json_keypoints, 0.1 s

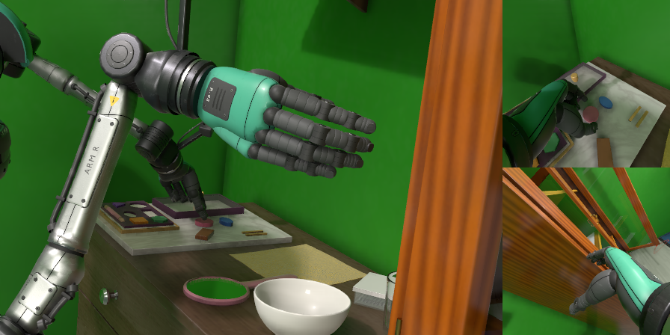R 487 -360 1190, 98 5 -18, 4 -100 -3, 96, tips 15 -12 123, 21 106 124, 4 106 125, -13 107 122, -28 104 102. L 477 546 830, 49 -4 -87, -8 -100 0, 33, tips 15 -14 125, 15 -80 126, 6 -44 74, -10 -40 66, -22 -40 59. Base. Camera 260 -1123 1312, 18 96 -22, 98 -16 10
{"right": {"points": [369.0, -365.9, 1212.0, 484.3, -302.3, 1191.6, 489.4, -418.1, 1188.3], "thumb": [14.9, -12.0, 123.1], "index": [21.1, 105.7, 124.2], "middle": [3.9, 106.3, 125.3], "ring": [-12.6, 106.7, 121.6], "little": [-28.1, 104.4, 102.2]}, "left": {"points": [417.7, 550.9, 934.0, 475.0, 520.1, 829.8, 479.2, 572.5, 829.9], "thumb": [14.8, -14.1, 124.5], "index": [15.0, -79.6, 125.8], "middle": [6.2, -43.7, 74.1], "ring": [-9.6, -40.4, 65.7], "little": [-21.7, -39.6, 58.9]}, "base": [0.0, 0.0, 0.000]}

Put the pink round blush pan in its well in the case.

{"right": {"points": [368.8, -366.0, 1211.9, 484.1, -302.4, 1191.6, 489.2, -418.2, 1188.3]}, "left": {"points": [420.6, 552.7, 933.6, 477.9, 521.1, 829.7, 482.7, 573.5, 829.6], "thumb": [14.9, -14.4, 124.5], "index": [15.0, -79.3, 125.8], "middle": [6.3, -43.7, 74.5], "ring": [-9.7, -40.0, 65.7], "little": [-21.6, -39.2, 59.1]}, "base": [0.0, -0.1, 0.000]}
